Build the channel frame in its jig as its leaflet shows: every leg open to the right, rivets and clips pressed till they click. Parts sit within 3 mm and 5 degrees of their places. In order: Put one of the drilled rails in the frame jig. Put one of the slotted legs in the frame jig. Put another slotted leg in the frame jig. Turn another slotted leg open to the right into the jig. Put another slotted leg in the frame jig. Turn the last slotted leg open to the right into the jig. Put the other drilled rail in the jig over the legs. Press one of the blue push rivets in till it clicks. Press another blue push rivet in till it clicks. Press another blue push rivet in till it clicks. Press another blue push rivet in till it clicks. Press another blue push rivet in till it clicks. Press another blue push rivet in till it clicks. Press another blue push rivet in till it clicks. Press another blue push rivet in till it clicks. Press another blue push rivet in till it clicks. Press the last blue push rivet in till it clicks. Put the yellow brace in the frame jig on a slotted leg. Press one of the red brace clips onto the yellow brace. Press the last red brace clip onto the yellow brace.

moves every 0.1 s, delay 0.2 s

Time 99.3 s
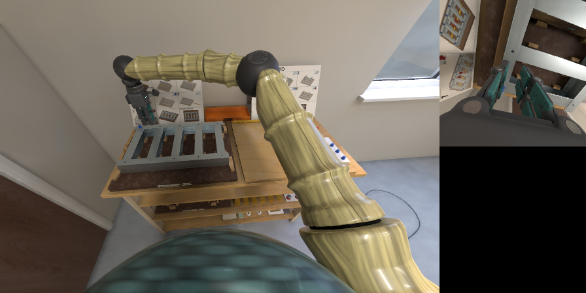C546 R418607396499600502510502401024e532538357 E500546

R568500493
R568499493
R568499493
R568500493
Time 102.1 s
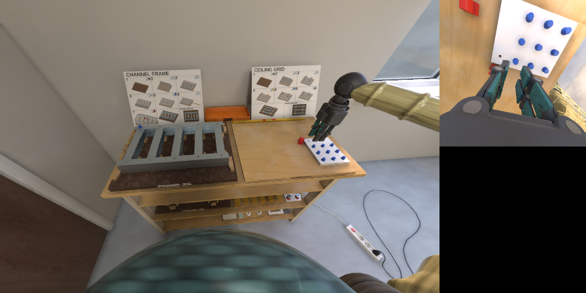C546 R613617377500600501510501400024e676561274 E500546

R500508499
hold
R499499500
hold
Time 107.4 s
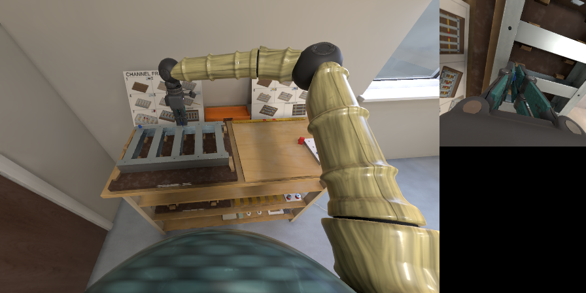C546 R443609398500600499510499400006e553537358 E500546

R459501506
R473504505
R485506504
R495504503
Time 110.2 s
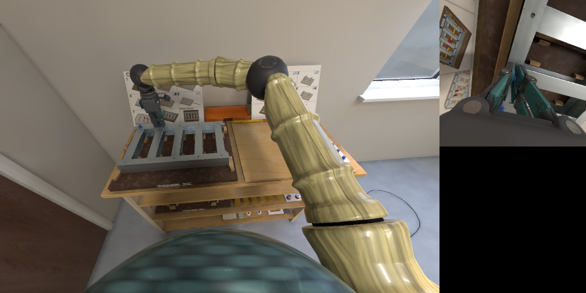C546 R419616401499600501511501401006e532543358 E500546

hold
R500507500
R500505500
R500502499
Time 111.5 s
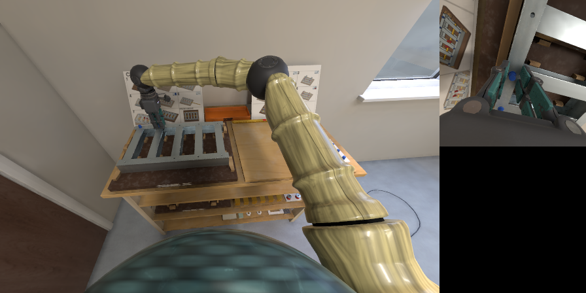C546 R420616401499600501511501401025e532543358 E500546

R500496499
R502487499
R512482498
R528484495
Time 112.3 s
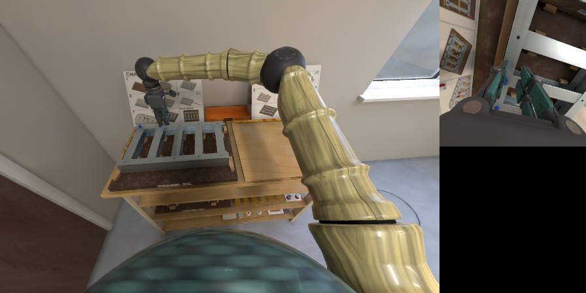C546 R434609398499600501511501401025e551536358 E500546

R564499489e563497493
R564500488e562499490
R564501488499501499500e560498486
R565500488e559500483
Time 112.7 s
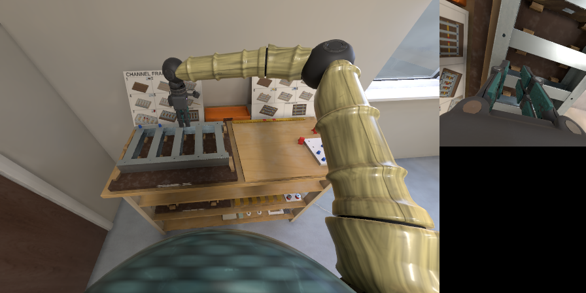C546 R462609394499600501511502401025e580534355 E500546

R564499488
R564500488
R564500489
R565500489
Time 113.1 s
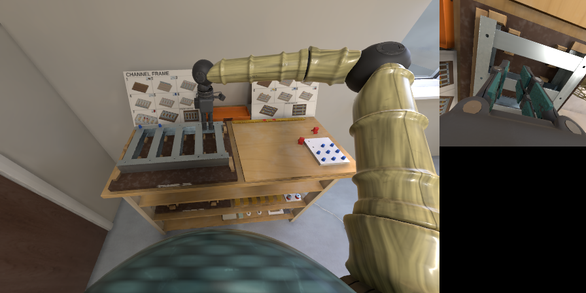C546 R490608389499600501510502400025e606534345 E500546

R565500488
R564500488e553509466
R564500488e550511464
R564500489e548511461
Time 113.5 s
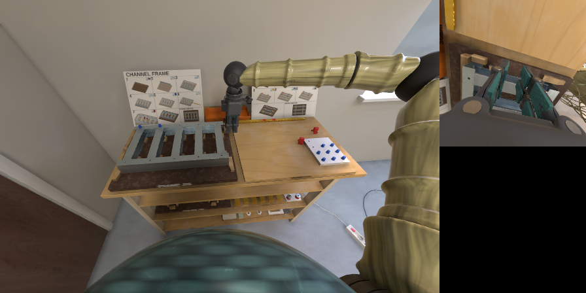C546 R518608384499600501510501400025e631537331 E500546

R564500488e546511458
R564500488e544514456
R564500488e541516455
R564500488e538517454
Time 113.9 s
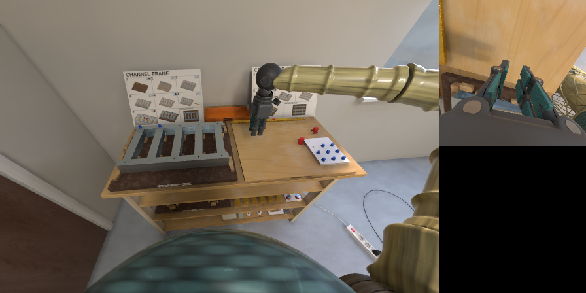C546 R546608379499600501510501400025e652542313 E500546

R564500489e535518453
R564500489e531519453
R564501488e528519452
R564502488e525521453
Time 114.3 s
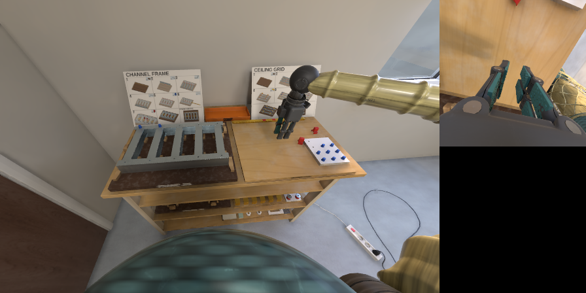C546 R574608374499600501510501400025e668550292 E500546

R562505488e522522454
R557511490e517522460
R548517491
R535523494
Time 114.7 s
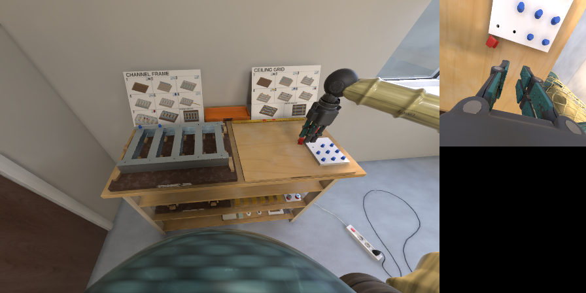C546 R601610369499600501510501400025e677560272 E500546

R521524496
R509520499
R502514500
R500506500
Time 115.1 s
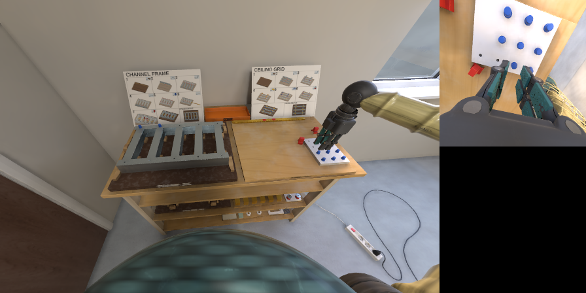C546 R615619367500600501510501400025e680565264 E500546

hold
hold
hold
hold
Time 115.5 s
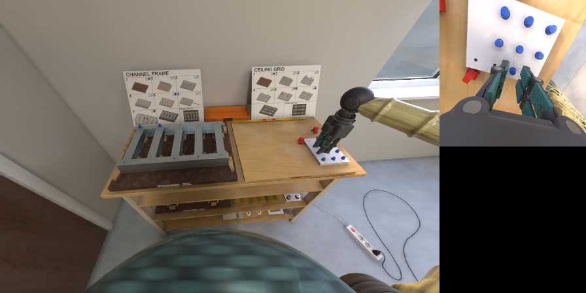C546 R615622367500600501510501400025e680566264 E500546

hold
R498500499
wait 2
R499499500
hold
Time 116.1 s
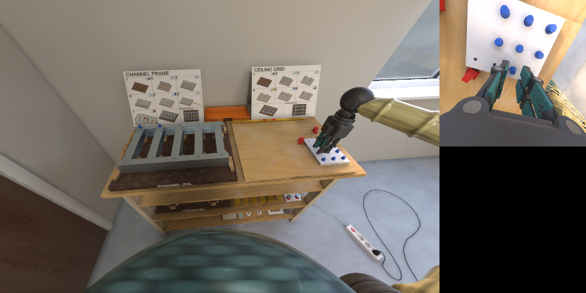C546 R615622366500600501510501400025e680566264 E500546

R499500500
R499505500
R500511500
R500513500
R500512500
R499507500
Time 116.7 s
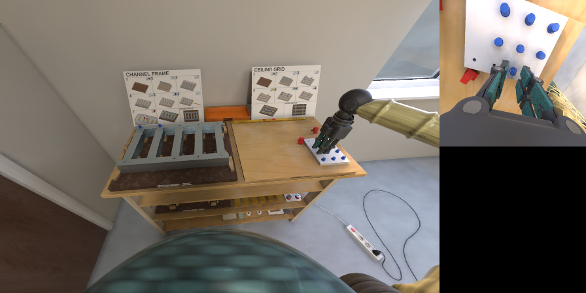C546 R615625367500600500510500400025e680566264 E500546

R499502500
hold
R500500499500500500475
hold
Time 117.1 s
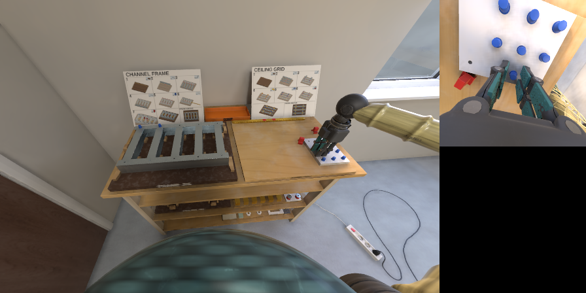C546 R615628367500600501510501400025e680567265 E500546

hold
R499499500
hold
hold
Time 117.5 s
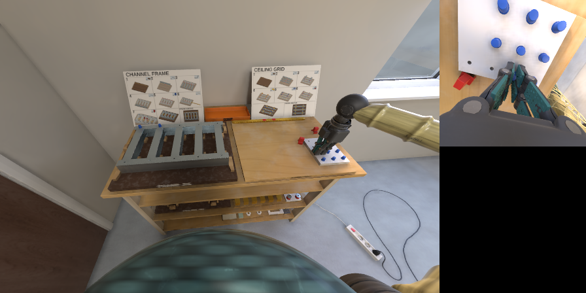C546 R615628366500600501510501400007e680567264 E500546

hold
hold
R499488500
R497477501
R485475503
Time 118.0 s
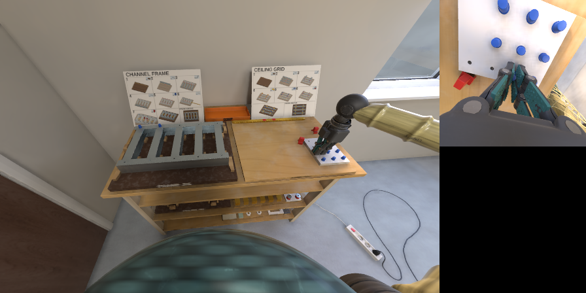C546 R615628366500600500510500400006e680566264 E500546

R470479506
R454484511
R443489513e482480545
R437493514e479480548
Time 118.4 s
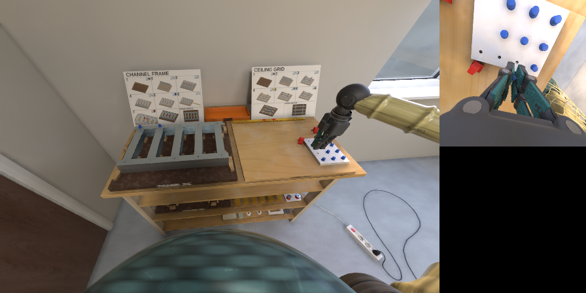C546 R606618369500600501510501400006e677560273 E500546

R436496514e475479549
R436497514e471480550
R435497514e468483550
R435496514e465484549
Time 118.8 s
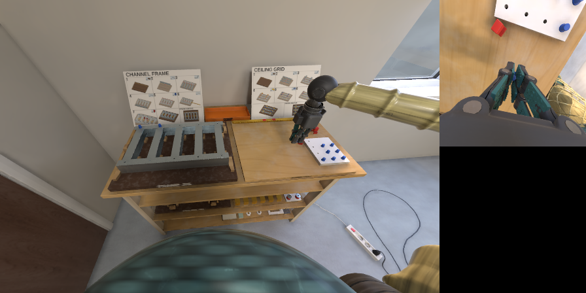C546 R579615374501600500510500400006e665551295 E500546

R436496514e461484548
R436497514e459485546
R436497515e455487545
R435497515e452488543
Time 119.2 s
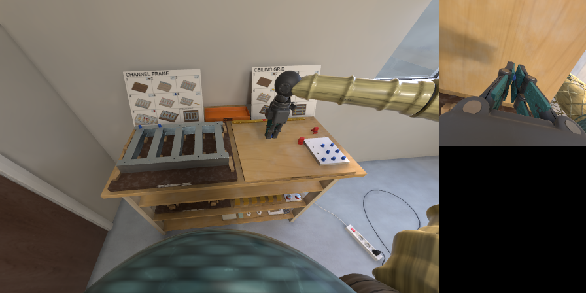C546 R550614380501600500510500400006e648543317 E500546

R435497514e451490540
R436497514e449493538
R436496515
R435496515
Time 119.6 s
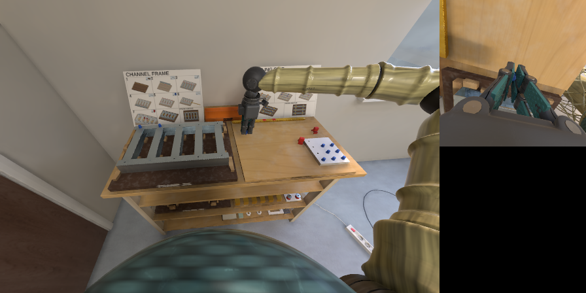C546 R522612386501600500510500400006e627538335 E500546

R435497514
R436497514
R436497515e442501524
R436497515e441502521
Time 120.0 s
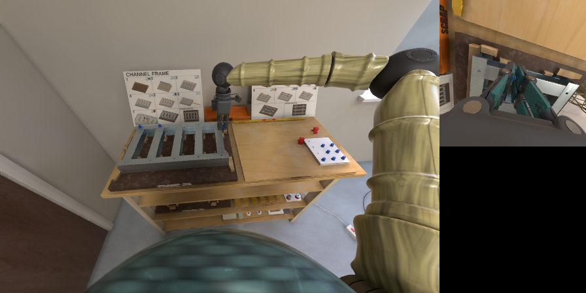C546 R494611393500600500510500400006e601535348 E500546

R436497515e440502518
R438497514e442503514
R443498513e445504511
R452499511
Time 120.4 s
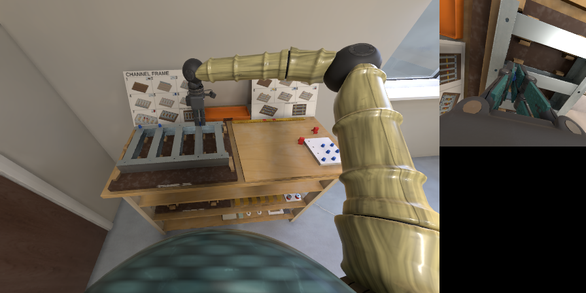C546 R466610399500600500510500400006e575537356 E500546

R462500509
R475504506
R487506504
R495505503
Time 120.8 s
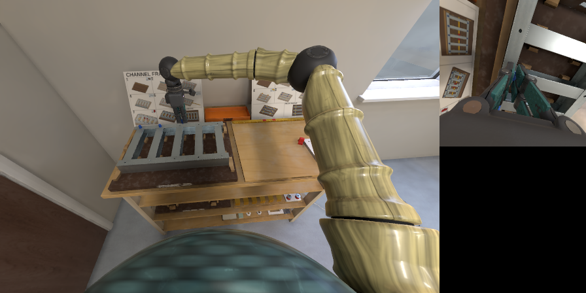C546 R446610403500600500510500400006e558539359 E500546

hold
hold
hold
hold
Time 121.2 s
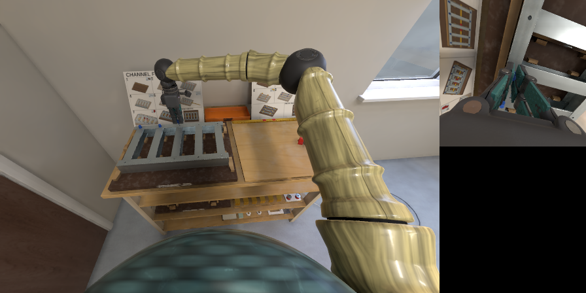C546 R444612404500600501510501400006e556539359 E500546

hold
R501500500
hold
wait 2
R500500500
